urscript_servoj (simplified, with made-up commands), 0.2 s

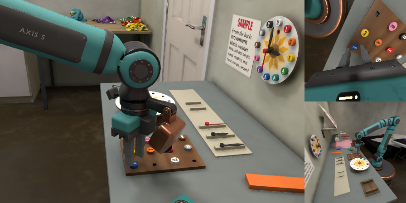R joints 3 -20 131 0 69 48, 427 -21 37, 0 0 -100, 78 63 0, 30. Base. Camera 288 -531 414, 30 86 -41, 95 -31 5
servoj([0.0603, -0.3559, 2.2815, 0.0043, 1.2128, 0.8296])
rq_move(185)
set_base([0.000, 0.000, 0.0000])

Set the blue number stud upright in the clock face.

servoj([0.0599, -0.3545, 2.2899, 0.0040, 1.2027, 0.8301])
set_base([0.000, 0.000, -0.0001])
